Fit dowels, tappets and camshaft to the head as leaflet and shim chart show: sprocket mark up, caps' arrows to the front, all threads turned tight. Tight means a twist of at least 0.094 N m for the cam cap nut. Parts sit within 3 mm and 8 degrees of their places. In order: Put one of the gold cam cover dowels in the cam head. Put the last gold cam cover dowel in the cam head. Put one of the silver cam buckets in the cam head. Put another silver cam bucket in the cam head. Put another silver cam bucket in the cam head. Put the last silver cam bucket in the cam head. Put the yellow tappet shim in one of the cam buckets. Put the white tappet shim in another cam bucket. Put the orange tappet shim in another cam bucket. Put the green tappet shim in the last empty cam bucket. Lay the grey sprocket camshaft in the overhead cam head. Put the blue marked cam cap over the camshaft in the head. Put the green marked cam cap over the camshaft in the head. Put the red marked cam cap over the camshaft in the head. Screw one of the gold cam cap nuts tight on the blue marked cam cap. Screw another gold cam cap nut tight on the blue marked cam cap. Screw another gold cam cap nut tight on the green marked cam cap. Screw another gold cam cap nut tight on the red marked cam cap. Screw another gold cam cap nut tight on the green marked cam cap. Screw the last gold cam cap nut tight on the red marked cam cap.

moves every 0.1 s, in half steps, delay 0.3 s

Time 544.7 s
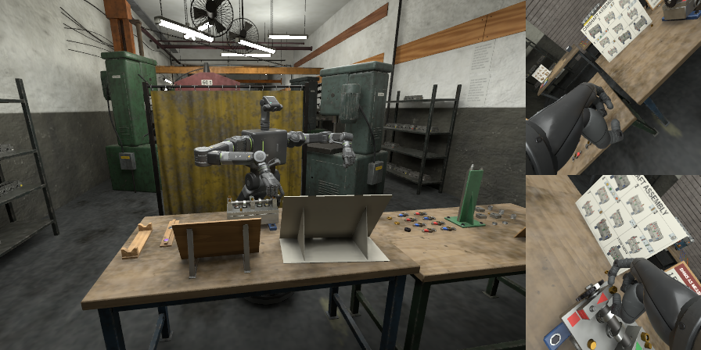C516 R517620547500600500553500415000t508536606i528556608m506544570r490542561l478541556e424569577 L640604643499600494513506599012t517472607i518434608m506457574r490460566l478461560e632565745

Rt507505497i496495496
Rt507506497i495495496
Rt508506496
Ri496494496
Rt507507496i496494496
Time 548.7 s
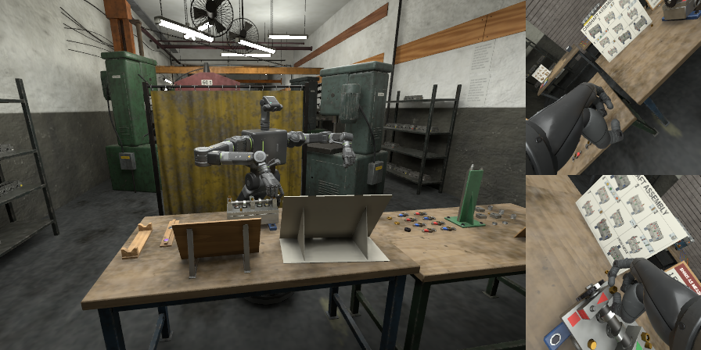C516 R517620548500600500553500415000t508537606i527554608m506544570r490542561l478541556e424569577 L640604643499600494513506599012t517472607i518434608m506457574r490460566l478461560e632565745

Rt507506496i496495496
Rt508506496i496495496
Ri496494496
Rt507507496
Ri498493496
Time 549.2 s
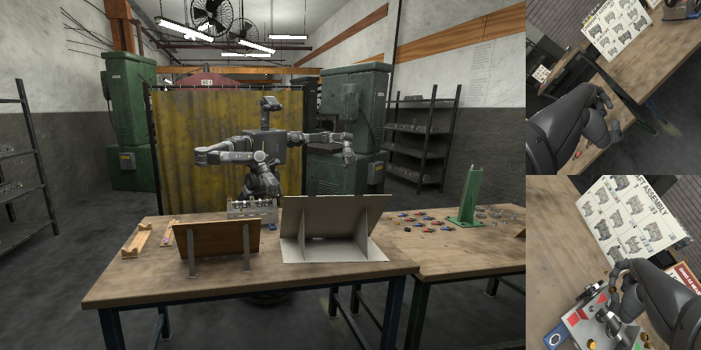C516 R517620547500600500553500415000t511535607i524556609m506544570r490542561l478541556e424569577 L640604643499600494513506599012t517472607i518434608m506457574r490460566l478461560e632565745

Rt505508496
Rt502500499i498501500
Rt502499499i499504500
Rt501498499i499505500
Rt497498499i502503499
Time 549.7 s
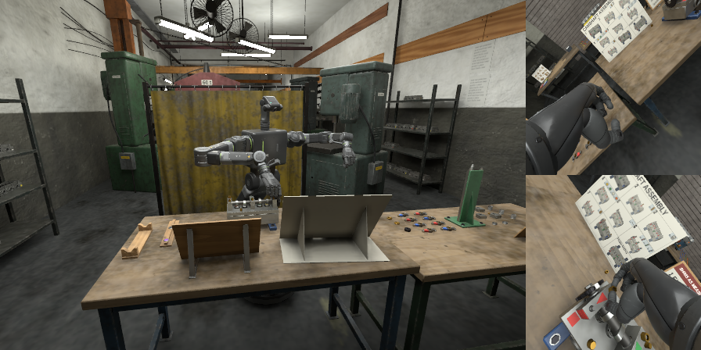C516 R517620547500600500553500415002t518534607i519557609m506544570r490542561l478541556e424569577 L640604643499600494513506599012t517472607i518434608m506457574r490460566l478461560e632565745

Rt492500500i506500500
Rt489502500i510497500
Rt490503500i508496500
Rt496504500i503495500
Rt502506499i498493498
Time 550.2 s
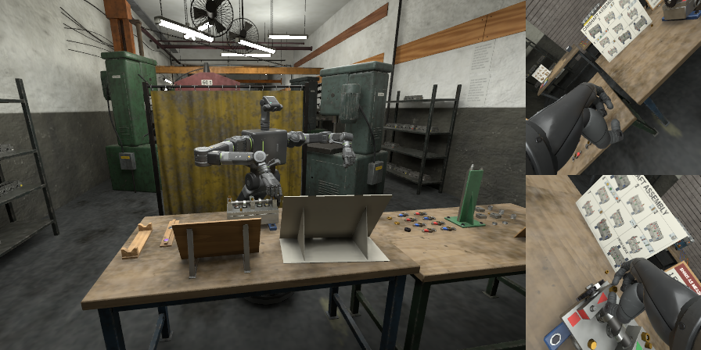C516 R517620548500600500553500415006t514532606i523562609m506544570r490542561l478541556e424569577 L640604643499600494513506599012t517472607i518434608m506457574r490460566l478461560e632565745

Rt506509498i495491497
Rt507507498
hold
Rt507505497i496495496
Rt507505497i495494496
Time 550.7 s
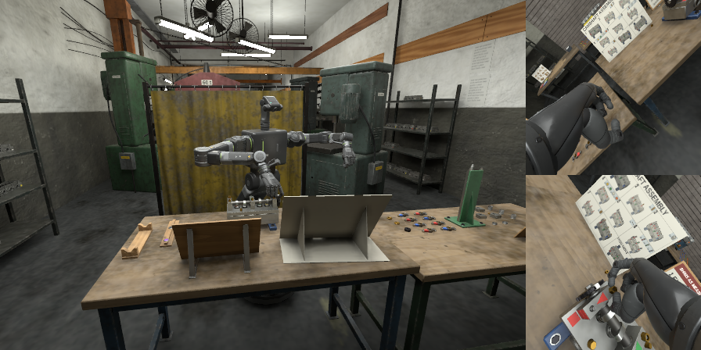C516 R517620547500600500553500415000t509537606i527554608m506544570r490542561l478541556e424569577 L640604643499600494513506599012t517472607i518434608m506457574r490460566l478461560e632565745

Rt507506496
Rt507507496i496494496
Rt507507496i497494496
Ri497494496
Rt505508496
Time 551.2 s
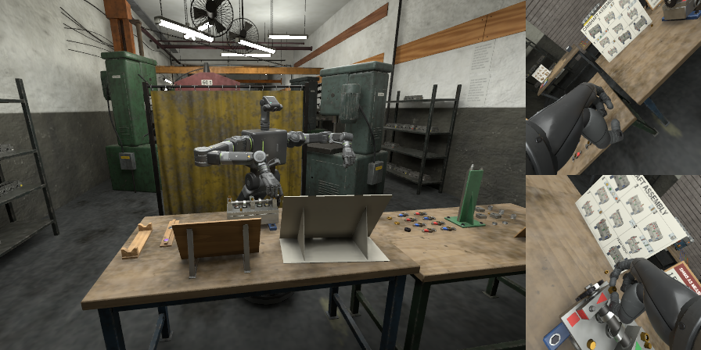C516 R517620547500600500553500415001t513535607i523556609m506544570r490542561l478541556e424569577 L640604643499600494513506599012t517472607i518434608m506457574r490460566l478461560e632565745

Rt502500499i498501499
Rt502499499i499503499
Rt502498499i499505500
Rt500498499i501503500
Rt495499500i505501500
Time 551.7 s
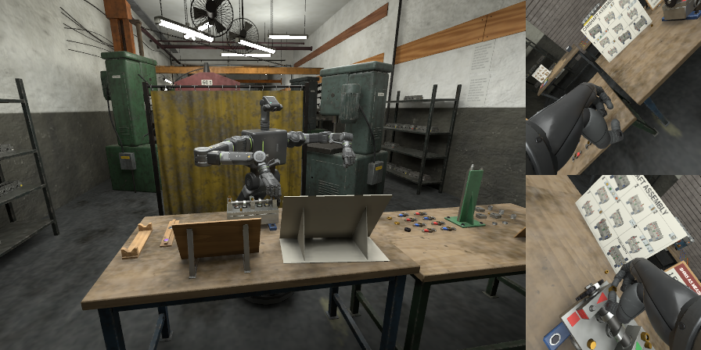C516 R517620547500600500553500415003t518534606i518558609m506544570r490542561l478541556e424569577 L640604643499600494513506599012t517472607i518434608m506457574r490460566l478461560e632565745

Rt490501500i509498500
Rt489503500i509496500
Rt493504500i505496500
Rt499506500i499494499
Rt505508498i496492497
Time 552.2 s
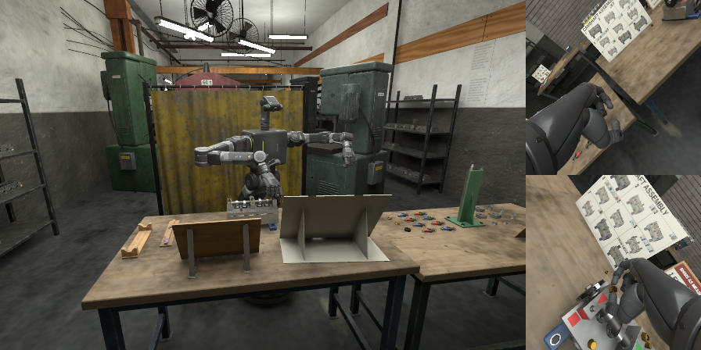C516 R517620548500600500553500415005t512532606i525561609m506544570r490542561l478541556e424569577 L640604643499600494513506599012t517472607i518434608m506457574r490460566l478461560e632565745

Rt506508498i495491497
Rt506506498i496494497
Rt507505498
Rt507505497
Rt508506496i496494496
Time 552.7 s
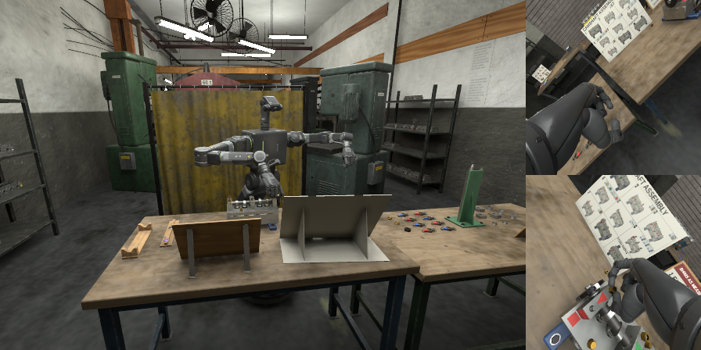C516 R517620547500600500553500415000t509537606i526555609m506544570r490542561l478541556e424569577 L640604643499600494513506599012t517472607i518434608m506457574r490460566l478461560e632565745

Rt508506496i496494496
Rt508507496i496494496
Ri497494496
Rt506508496
Ri499493496
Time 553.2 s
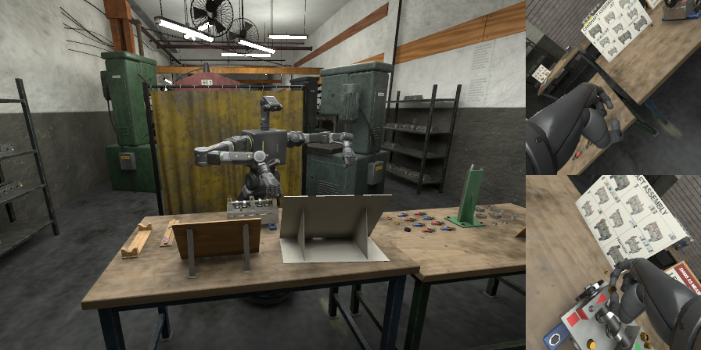C516 R517620547500600500553500415001t514534607i523557609m506544570r490542561l478541556e424569577 L640604643499600494513506599012t517472607i518434608m506457574r490460566l478461560e632565745

Rt502499499i498502499
Rt502498499i499505500
Rt500498499i499505500
Rt496499500i503503500
Rt491500500i507499500
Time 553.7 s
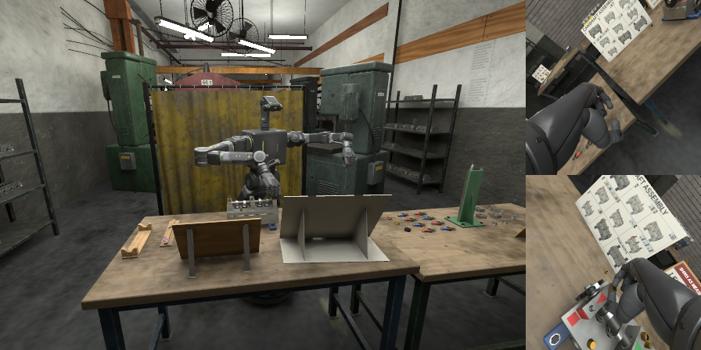C516 R517620547500600500553500415002t519534606i518558609m506544570r490542561l478541556e424569577 L640604643499600494513506599012t517472607i518434608m506457574r490460566l478461560e632565745

R498500499t489502500i510496500
Rt491503500i507495500
Rt497505500i502495499
Rt503507499i497493498
Rt507509498i495491497
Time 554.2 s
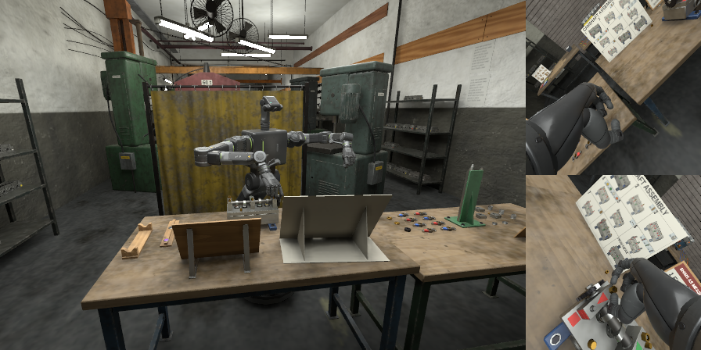C516 R517620548500600500553500415004t509533606i527560609m506544570r490542561l478541556e424569577 L640604643499600494513506599012t517472607i518434608m506457574r490460566l478461560e632565745

Rt507506498
Ri496494497
Rt507505497
Ri495495496
Rt507506496
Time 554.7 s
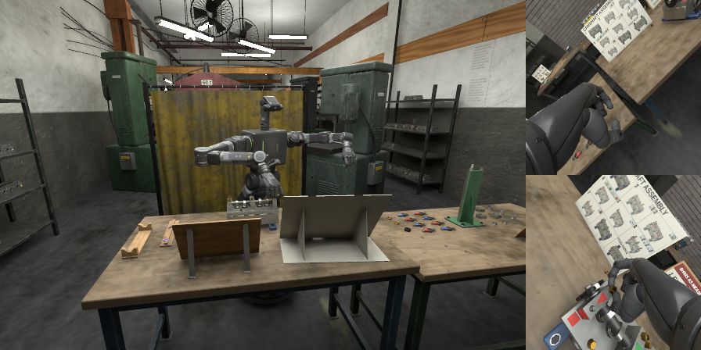C516 R517620547500600500553500415000t509537607i527555609m506544570r490542561l478541556e424569577 L640604643499600494513506599012t517472607i518434608m506457574r490460566l478461560e632565745

Rt508507496i496494496
Ri497493496
Rt506508496
Rt505508496i499493496
Rt503500499i499501499
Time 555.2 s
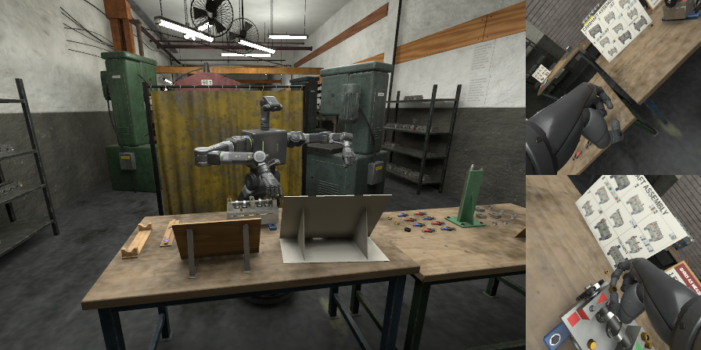C516 R517620547500600500553500415001t515535607i522557609m506544570r490542561l478541556e424569577 L640604643499600494513506599012t517472607i518434608m506457574r490460566l478461560e632565745

Rt502499499i498504500
Rt502498499i499505500
Rt498498499i501503500
Rt493499500i506501500
Rt489501500i509497499
